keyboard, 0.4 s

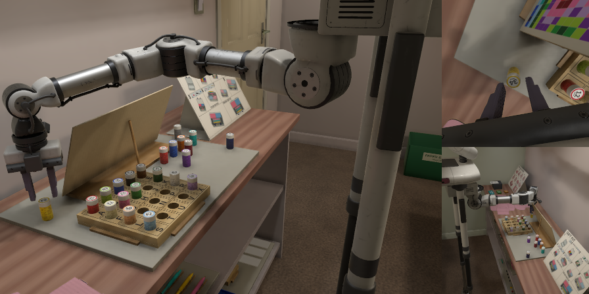R -420 440 767, 0 100 1, 94 -1 34, 36. Base. Camera 525, 0 39 92, 100 1 0

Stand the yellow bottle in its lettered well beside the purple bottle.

> a2
